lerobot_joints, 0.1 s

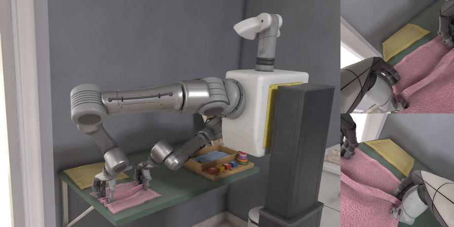R joints 57 0 -93 85 17 -87 107, 502 199 17, 1 0 -100, 100 1 1, 28, tips 15 31 133, 24 74 135, 7 77 135, -11 71 131. L joints 54 78 -93 111 -160 37 -90, 500 389 18, 1 0 -100, -100 -1 -1, 48, tips 13 -19 134, 25 -84 135, 7 -83 135, -11 -83 131. Torso joints 786. Base. Camera -603 1005 669, 74 -64 -22, -65 -76 4
{"right_j1.pos": 56.7, "right_j2.pos": -0.3, "right_j3.pos": -93.1, "right_j4.pos": 85.0, "right_j5.pos": 17.4, "right_j6.pos": -87.1, "right_j7.pos": 107.1, "right_grip.pos": 27, "right_thumb_x.pos": 15.5, "right_thumb_y.pos": 31.0, "right_thumb_z.pos": 132.5, "right_index_x.pos": 24.2, "right_index_y.pos": 73.8, "right_index_z.pos": 135.0, "right_middle_x.pos": 6.7, "right_middle_y.pos": 76.5, "right_middle_z.pos": 134.6, "right_ring_x.pos": -11.2, "right_ring_y.pos": 71.4, "right_ring_z.pos": 131.4, "left_j1.pos": 54.0, "left_j2.pos": 78.4, "left_j3.pos": -93.2, "left_j4.pos": 110.9, "left_j5.pos": -160.2, "left_j6.pos": 37.4, "left_j7.pos": -90.2, "left_grip.pos": 46, "left_thumb_x.pos": 13.4, "left_thumb_y.pos": -19.1, "left_thumb_z.pos": 134.2, "left_index_x.pos": 25.0, "left_index_y.pos": -83.9, "left_index_z.pos": 135.0, "left_middle_x.pos": 6.5, "left_middle_y.pos": -82.9, "left_middle_z.pos": 134.8, "left_ring_x.pos": -11.2, "left_ring_y.pos": -83.4, "left_ring_z.pos": 131.4, "t1.pos": 786.5, "forward.pos": 0.0, "left.pos": 0.0, "turn_left.pos": 0.0}

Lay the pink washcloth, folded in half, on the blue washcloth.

{"right_j1.pos": 56.6, "right_j2.pos": -0.4, "right_j3.pos": -93.2, "right_j4.pos": 84.7, "right_j5.pos": 17.6, "right_j6.pos": -86.7, "right_j7.pos": 107.1, "right_grip.pos": 34, "right_thumb_x.pos": 14.5, "right_thumb_y.pos": 24.0, "right_thumb_z.pos": 133.5, "right_index_x.pos": 25.2, "right_index_y.pos": 77.8, "right_index_z.pos": 135.0, "right_middle_x.pos": 6.7, "right_middle_y.pos": 77.5, "right_middle_z.pos": 134.6, "right_ring_x.pos": -11.2, "right_ring_y.pos": 75.5, "right_ring_z.pos": 131.4, "left_j1.pos": 53.9, "left_j2.pos": 78.1, "left_j3.pos": -93.3, "left_j4.pos": 110.5, "left_j5.pos": -160.3, "left_j6.pos": 37.2, "left_j7.pos": -90.1, "left_grip.pos": 51, "left_thumb_x.pos": 13.4, "left_thumb_y.pos": -18.1, "left_thumb_z.pos": 134.2, "left_index_x.pos": 24.8, "left_index_y.pos": -85.3, "left_index_z.pos": 135.0, "left_middle_x.pos": 6.5, "left_middle_y.pos": -84.6, "left_middle_z.pos": 135.7, "left_ring_x.pos": -11.2, "left_ring_y.pos": -81.4, "left_ring_z.pos": 131.4, "t1.pos": 786.0, "forward.pos": 0.0, "left.pos": 0.1, "turn_left.pos": 0.0}
